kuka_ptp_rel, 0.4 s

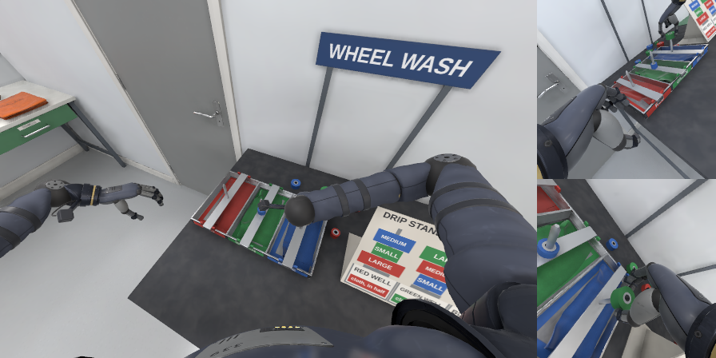R joints 72 38 -106 124 32 -102 111, 424 -176 144, -7 -18 -98, 92 -39 1, 39, tips 15 18 124, 24 71 126, 6 72 125, -10 42 56, -22 42 51. L joints 42 64 -55 75 130 -64 -70, 504 343 166, -10 -34 -93, -50 83 -25, 60, tips 15 -9 124, 21 -84 125, 4 -84 125, -13 -84 122, -27 -86 109. Torso joints 848. Base. Head -8 50. Camera 127 -10 715, 64 -9 -77, -14 -99 0

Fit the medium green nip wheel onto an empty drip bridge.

R: PTP_REL {A1 -0.27, A2 -0.47, A3 -1.34, A4 -0.99, A5 -0.74, A6 1.04, A7 0.79}
R: GRIP(24.3)
L: PTP_REL {A1 -0.01, A2 -0.02, A3 0.00, A4 -0.06, A5 0.01, A6 -0.02, A7 -0.05}
L: GRIP(59.6)
